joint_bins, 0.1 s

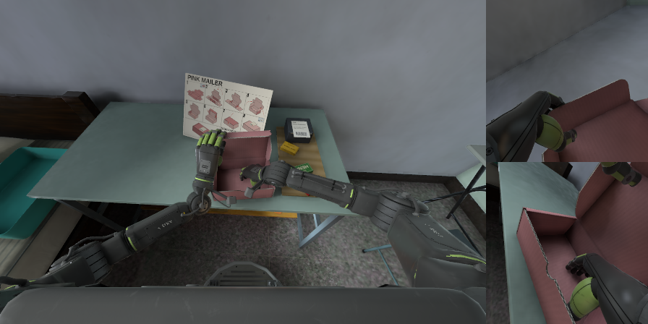R joints 46 30 -77 97 32 -51 33, 457 -30 797, 0 0 -100, 78 63 0, 77, tips 14 2 125, 21 95 126, 4 93 124, -13 97 122, -27 97 106. L joints 19 31 -58 100 -105 -52 129, 516 70 1008, 96 -28 -10, -10 1 -99, 26, tips 15 -29 124, 22 -71 125, 5 -69 125, -12 -67 121, -27 -70 109. Torso joints 473. Base. Head 0 53. Camera 94 1 1434, 61 0 -79, 0 -100 0

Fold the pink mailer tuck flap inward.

128 128 128 128 128 128 128 220 128 128 128 128 128 128 128 128 128 128 128 128 128 128 128 128 128 128 128 128 128 128 72 128 128 128 128 128 128 128 130 128 128 129 128 128 129 128 128 128 128 128 128 128
